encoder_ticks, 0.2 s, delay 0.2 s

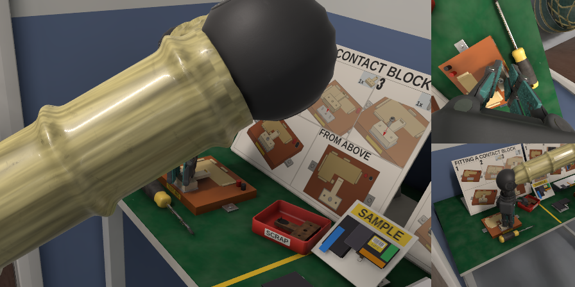R joints 129 36 53 105 -62 -73 -152, 717 -148 56, 0 0 -100, -45 89 0, 17. Torso joints 407. Base. Camera 48 -749 529, 72 56 -42, 63 -78 4
3516,2462,2654,3247,1341,1217,315,17,407,0,0,2048

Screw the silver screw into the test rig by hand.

3508,2468,2665,3245,1334,1209,232,0,407,0,0,2048
